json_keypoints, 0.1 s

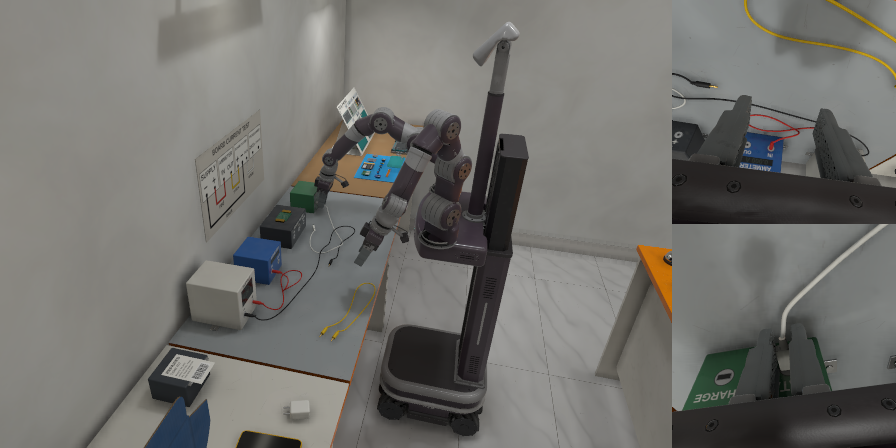R 581 -183 841, 18 0 -98, 0 100 0, 16. L 294 350 957, 42 0 -91, 0 100 0, 58. Base. Camera 48 1699 1869, 21 -84 -50, -97 -25 2
{"right": {"points": [559.8, -183.3, 959.2, 580.7, -201.0, 841.0, 580.8, -165.2, 841.1]}, "left": {"points": [243.5, 350.6, 1066.3, 293.8, 389.1, 957.2, 293.6, 310.9, 957.5]}, "base": [0.0, 0.0, 0.000]}

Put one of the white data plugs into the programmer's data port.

{"right": {"points": [558.2, -183.9, 961.0, 579.0, -208.7, 842.8, 579.2, -158.8, 842.9]}, "left": {"points": [263.9, 327.1, 1061.9, 315.4, 360.2, 952.3, 310.0, 286.6, 952.4]}, "base": [0.1, -0.1, 0.000]}
